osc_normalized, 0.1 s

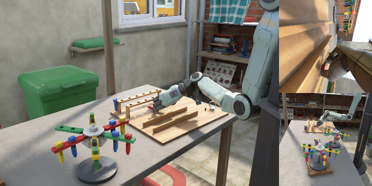R 542 296 37, 62 45 -64, -58 81 0, 5, tips 19 39 148, 21 74 150, 8 52 83, -13 48 74. Base. Camera -681 539 582, 93 -11 -34, -13 -99 -2

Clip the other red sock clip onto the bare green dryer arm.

[-0.047, -0.031, 0.016, 0.000, 0.000, 0.000, 1.00, 0.000, 0.000, 0.000, 0.000, 0.000, 0.000, 0.000, 0.000, -0.009, 0.000, 0.006, -0.006, 0.000, 0.000, 0.000]
